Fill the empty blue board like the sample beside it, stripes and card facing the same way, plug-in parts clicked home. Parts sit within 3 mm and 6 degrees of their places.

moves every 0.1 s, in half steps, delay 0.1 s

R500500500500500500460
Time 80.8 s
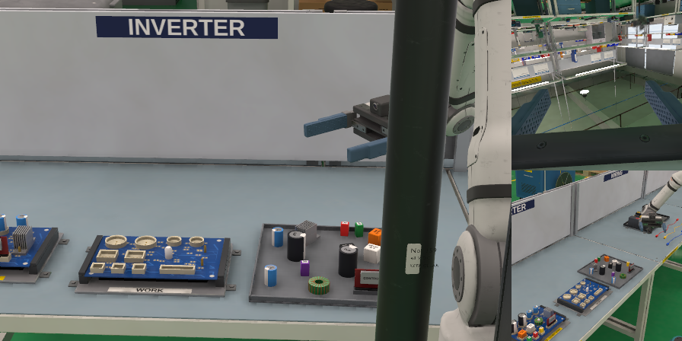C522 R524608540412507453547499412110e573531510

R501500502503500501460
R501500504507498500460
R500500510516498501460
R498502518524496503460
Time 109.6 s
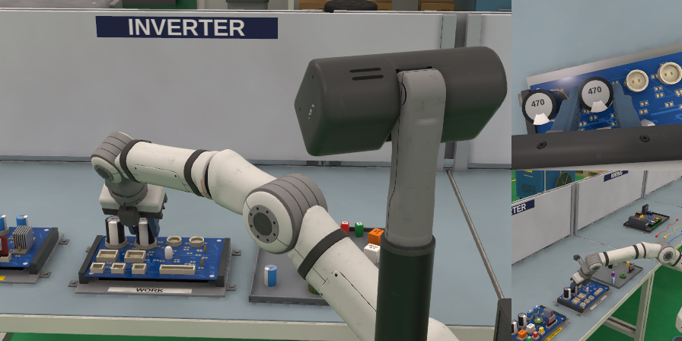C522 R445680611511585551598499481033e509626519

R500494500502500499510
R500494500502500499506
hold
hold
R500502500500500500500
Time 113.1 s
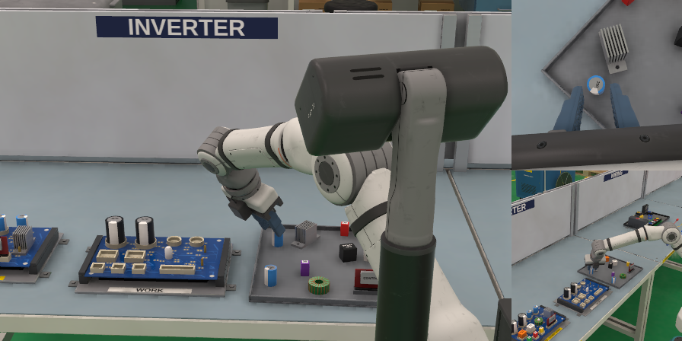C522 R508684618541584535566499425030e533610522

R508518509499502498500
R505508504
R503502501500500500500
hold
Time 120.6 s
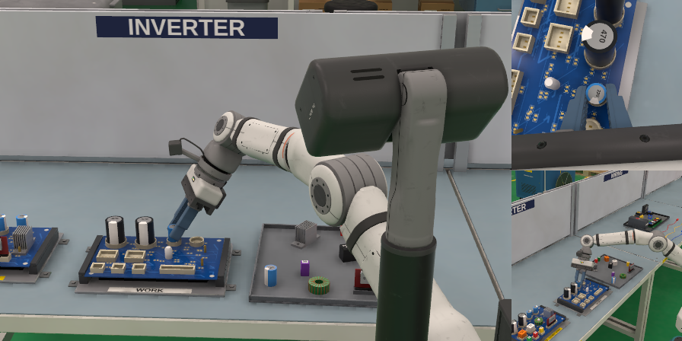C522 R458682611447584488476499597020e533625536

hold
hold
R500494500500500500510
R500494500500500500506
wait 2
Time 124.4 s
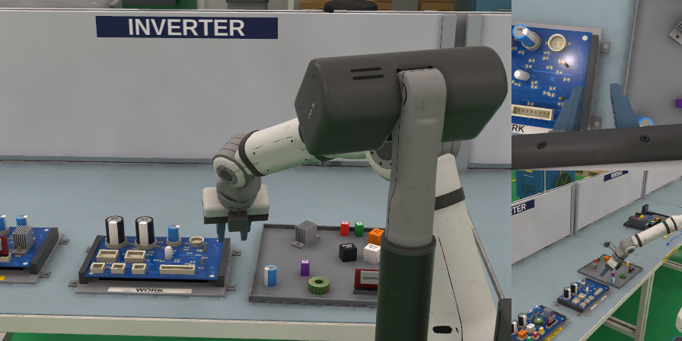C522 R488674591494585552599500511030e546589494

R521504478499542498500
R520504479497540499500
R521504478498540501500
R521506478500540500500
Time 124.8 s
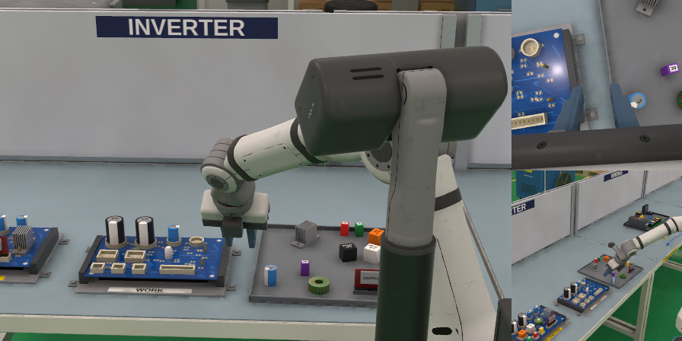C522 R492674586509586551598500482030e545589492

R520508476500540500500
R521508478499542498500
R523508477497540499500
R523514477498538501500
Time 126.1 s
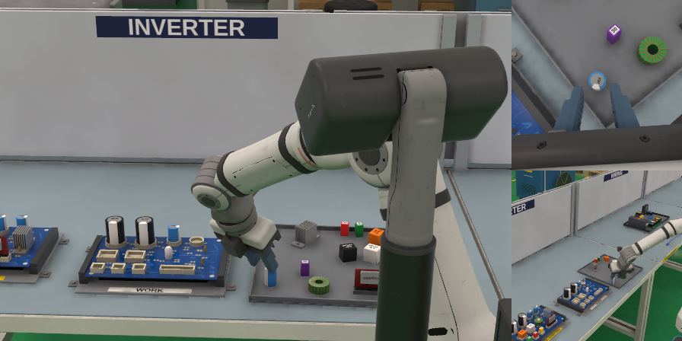C522 R502681579533586540578500437030e541591494

R512524511499500498500
R515530514
R512526514
R508516509
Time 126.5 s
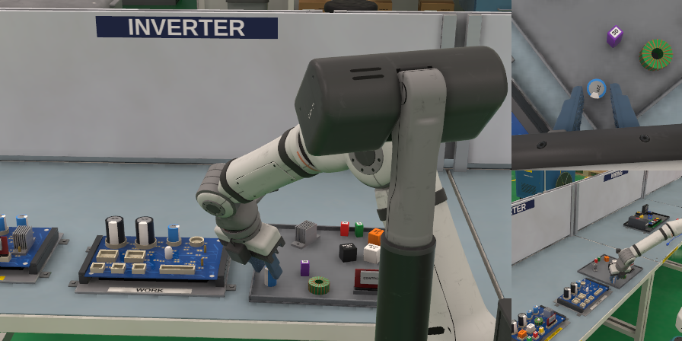C522 R504686581533586539578499437030e540592497

R503508505
R501504502
hold
R500498500500500500470
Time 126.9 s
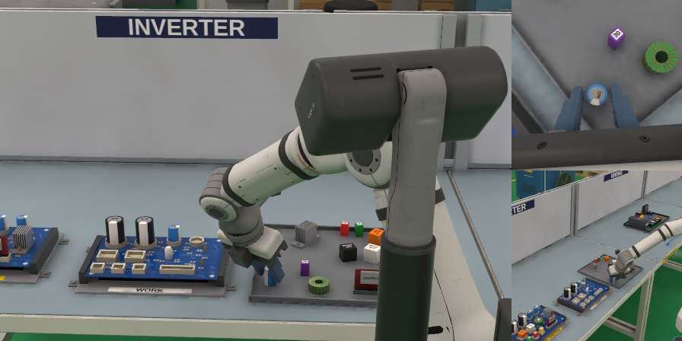C522 R505688582533586540578499437030e540592498

R500498500
hold
hold
hold
hold
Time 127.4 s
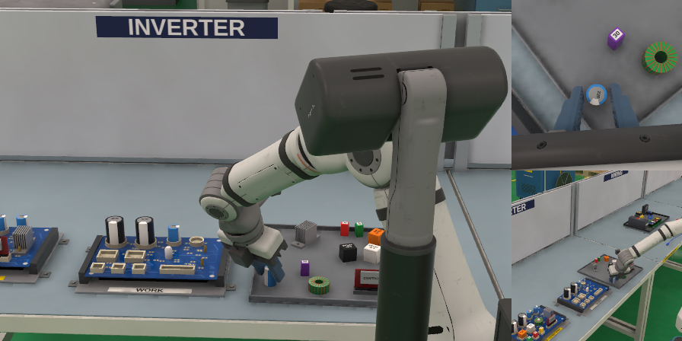C522 R505688582533586540578499437030e540592498

hold
hold
hold
hold
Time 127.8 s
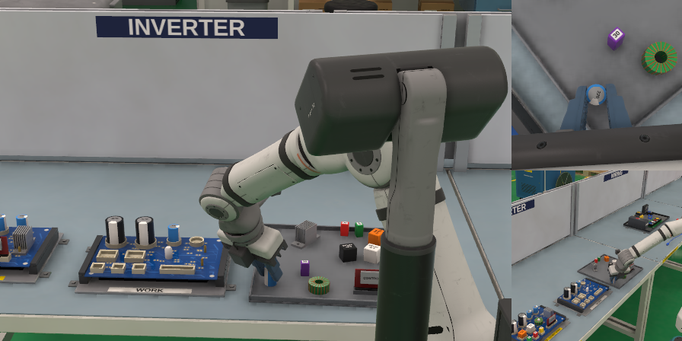C522 R505688582533586540578499437020e540592498

R500488500
R498476501500498500500
R491466508500486500500
R483466517500474500500
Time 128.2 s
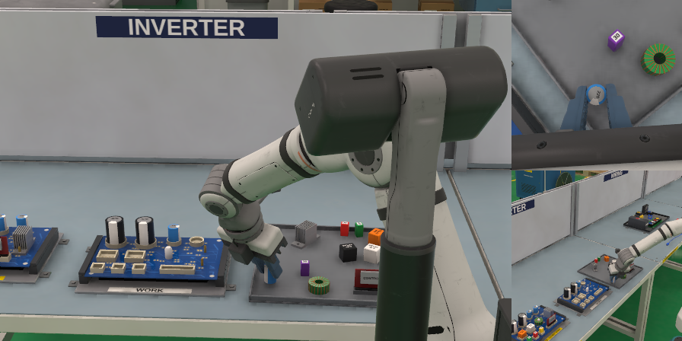C522 R505686582533586540578499437020e541592497

R480472521500466500500
R480482521501464502500
R482490520501462502500
R481490518500460500500
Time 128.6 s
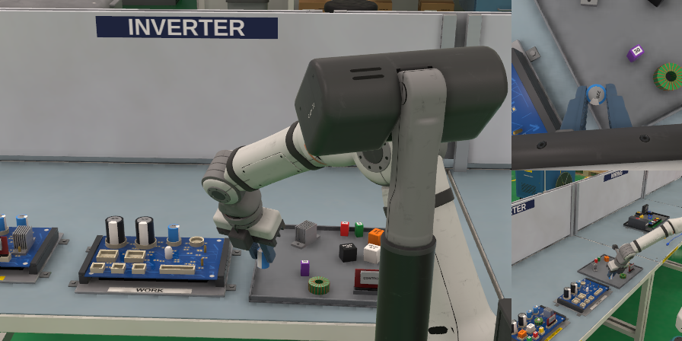C522 R501680586524586546590499455020e543590495

R480492516500460500500
R478492518500460500500
R480494516500462500500
R480494516500462500500
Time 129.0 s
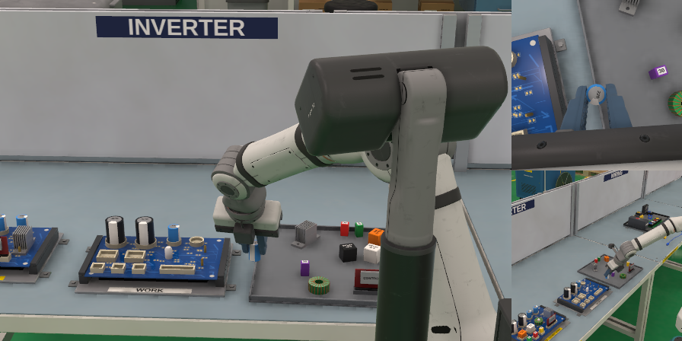C522 R497679589510586550598499482020e545589494

R480494516501460502500
R480494516501460502500
R480494516500460500500
R480496516500460500500
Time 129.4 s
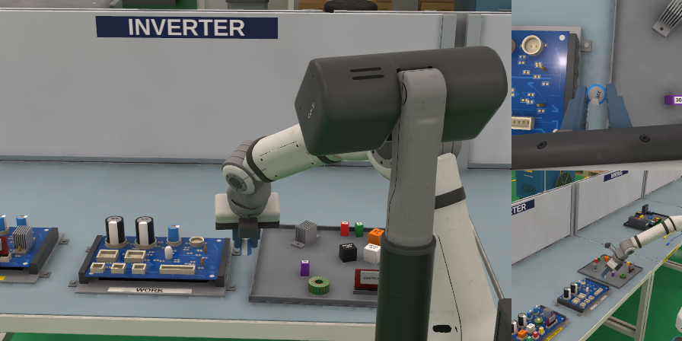C522 R493678593495586551599500510020e547589495

R480496516500460500500
R481496515500462500500
R479496515500460500500
R480496514500460500500
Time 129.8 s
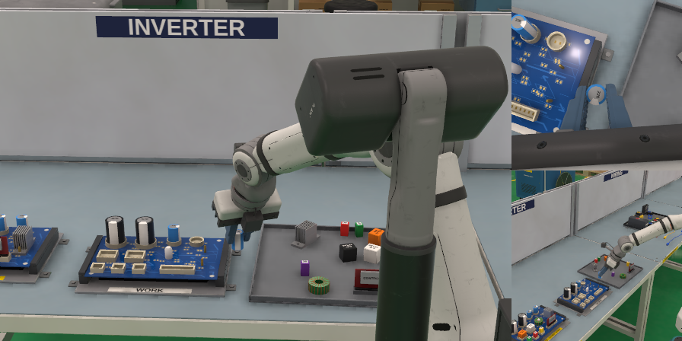C522 R489677596481586548593500537020e548590497

R480494514500460500500
R480494514500460500500
R480496514500460500500
R482496512500460500500
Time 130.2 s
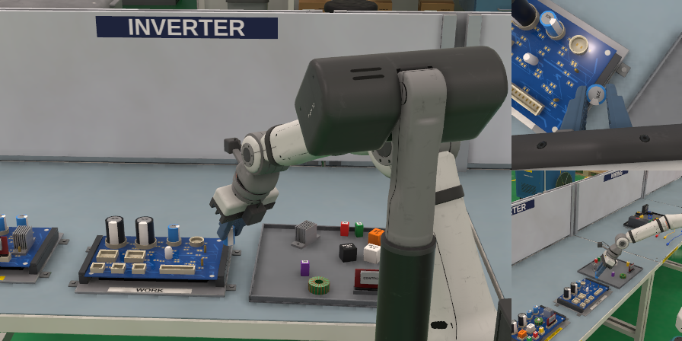C522 R485676599469586540579500561020e548591501

R482496512501460502500
R482496512501460502500
R482496512500460500500
R482496512500460500500
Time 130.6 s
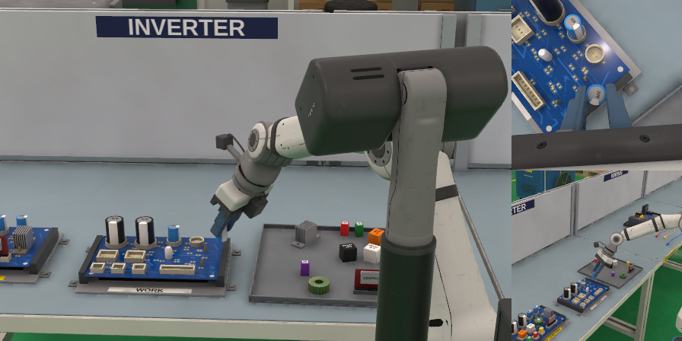C522 R481675602458586530559500581020e547594507

R482496512500460500500
R482496510500460500500
R484496511500462500500
R484498511500462500500
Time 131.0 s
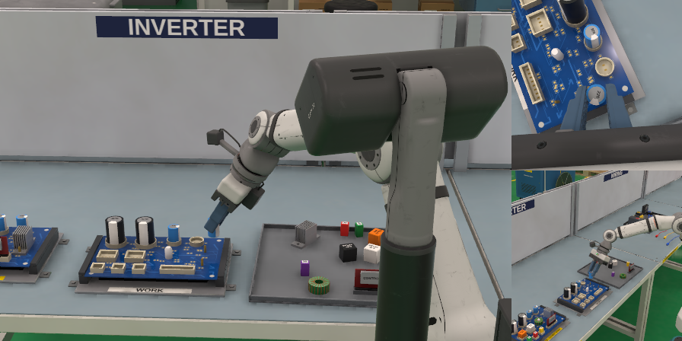C522 R477674604452586517534501594020e546599514

R484500511501460502500
R484500511501460502500
R484500511500462500500
R483502514500462500500
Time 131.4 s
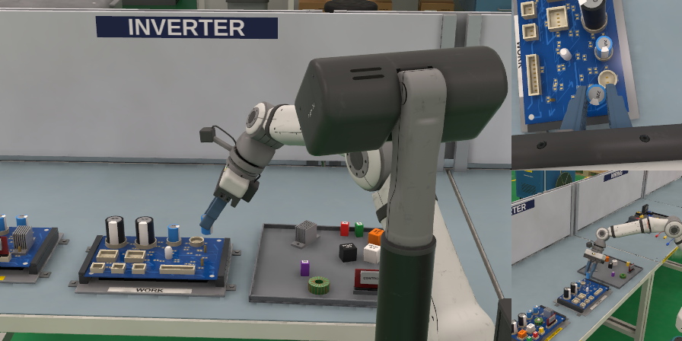C522 R474674606448586503506500600020e543605522

R481508515500464500500
R483514517500468500500
R486520512500478500500
R493522507
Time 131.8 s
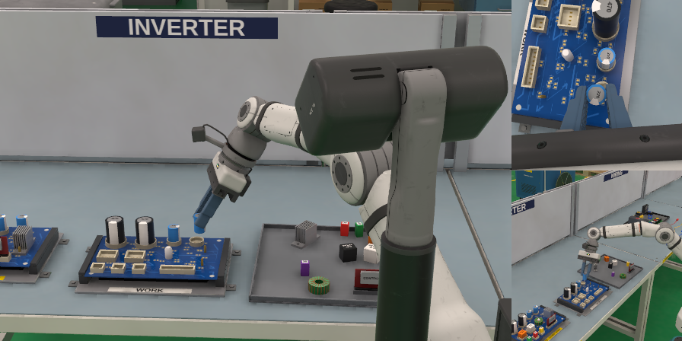C522 R470676610450586490481501598020e539616532

R497516502
R498506501500500500500
R500500500
hold
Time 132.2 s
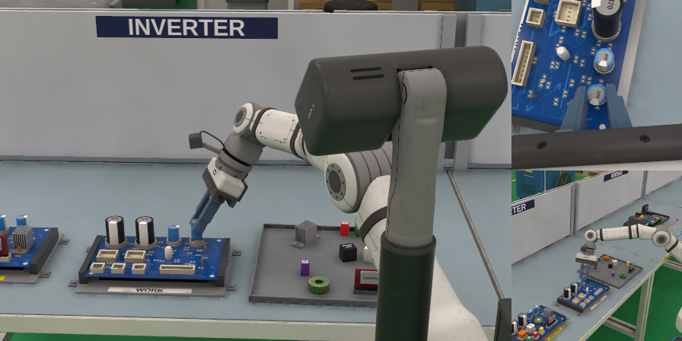C522 R469679611450586487477501597020e538619534

hold
R499504498
R499512498
R499516498
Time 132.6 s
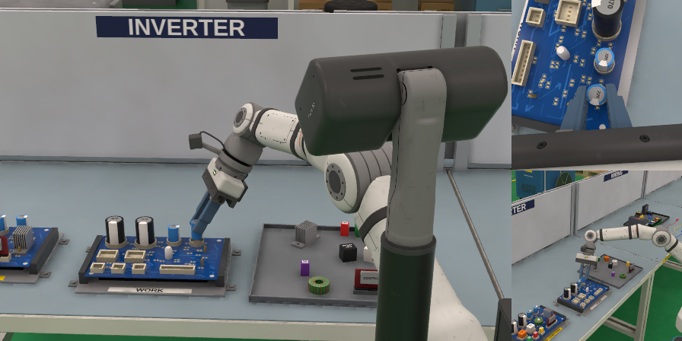C522 R469680610450586487476501597020e538619534

R500518500501500497500
R500522500
R502530499501500494500
R503536501
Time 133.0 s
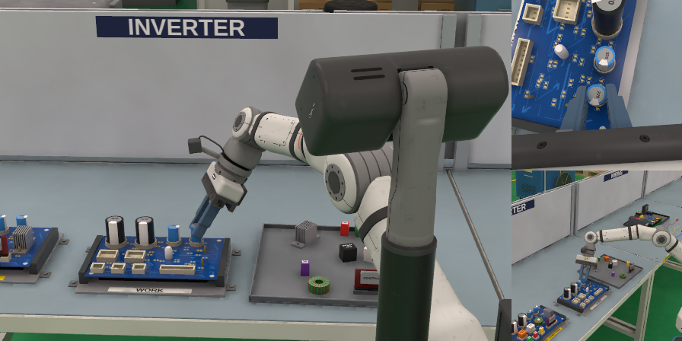C522 R469681610450586488476500597020e538619534

R503538501500500493500
R503540501
hold
R503530501498500494500
R503516501498500497500
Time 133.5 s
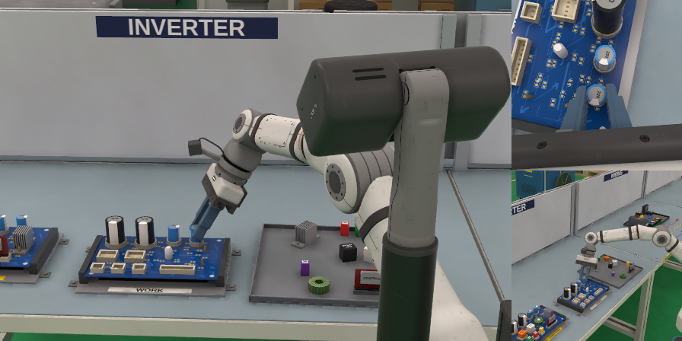C522 R469682610450586489477499597020e538619534

R500504500497500499500
R500496500
R500494500
hold
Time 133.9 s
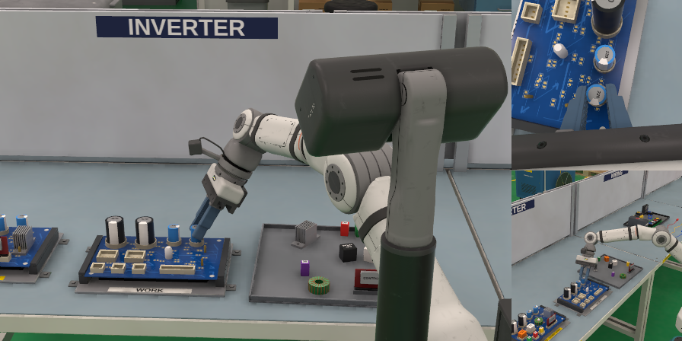C522 R469682610450586488477500597020e538619534

hold
R500492500501498502510
R502492499499498503506
R502496499
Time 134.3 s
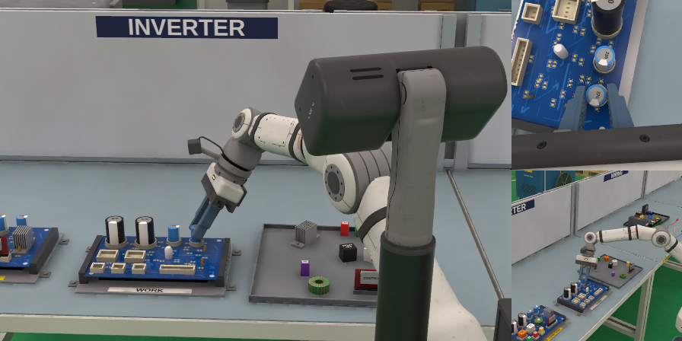C522 R469681610450586488476500597027e538619534

hold
hold
hold
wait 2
R506488501
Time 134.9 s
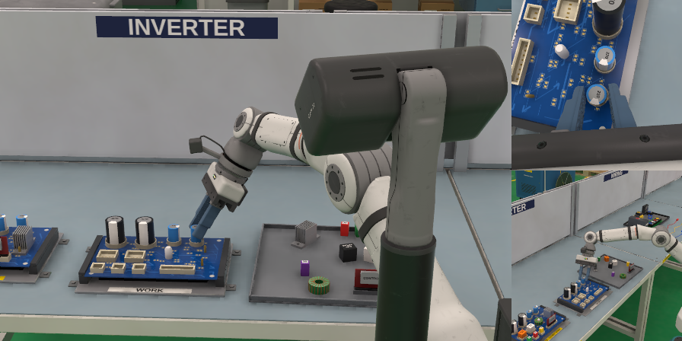C522 R469681610450585487476501597026e538619534

R517476503500502500500
R538462506502508499500
R553458507500516500500
R558468506500526500500
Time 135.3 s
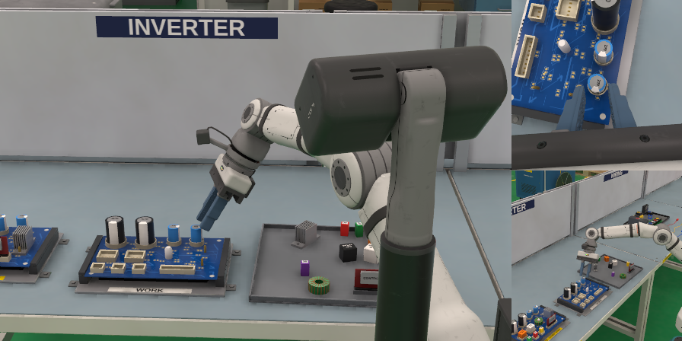C522 R474676611450586489479500598026e540617533

R552484505500534500506
R544494504500538500500
R542496505500540500500
R541500506500540500500
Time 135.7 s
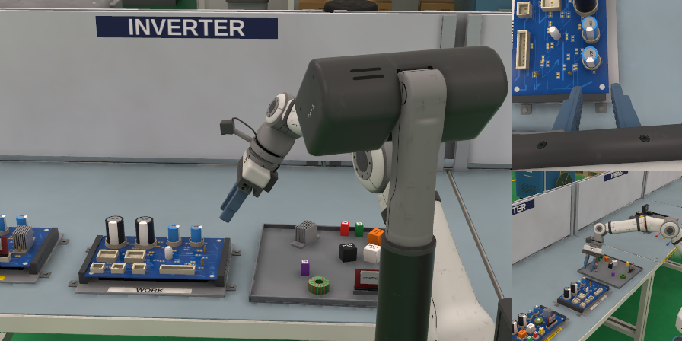C522 R484673612448585501503500600032e547608527

R538500503500540500500
R538502503500540500500
R541502503500540500500
R542502505500540500500
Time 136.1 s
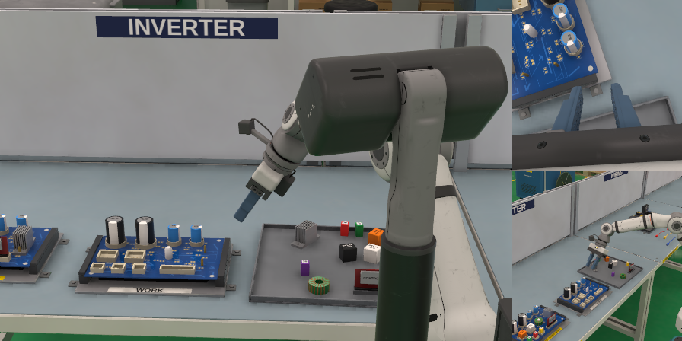C522 R492673613450585516532500595032e551601519

R541500503500540500500
R540502502500540500500
R540502502500540500500
R541502503502540499500
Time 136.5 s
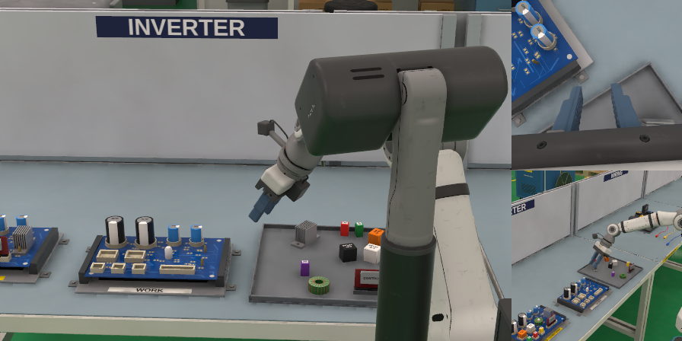C522 R501673614457585530557501582032e554596513

R541502503502540499500
R541502503500538500500
R543502502500538500500
R543502502500540500500
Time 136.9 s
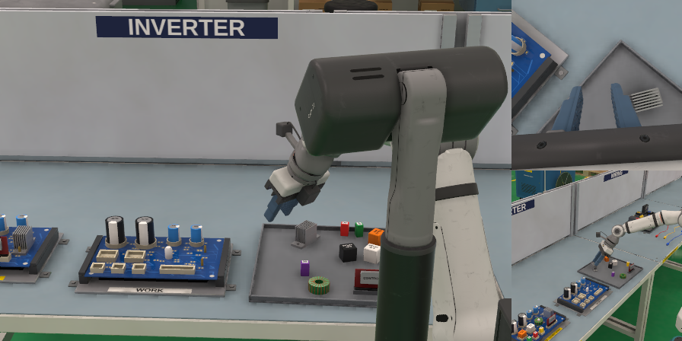C522 R509674615466585541578500563032e556593508

R543502502500540500500
R543502502500540500500
R544502501500540500500
R543502499500540500500
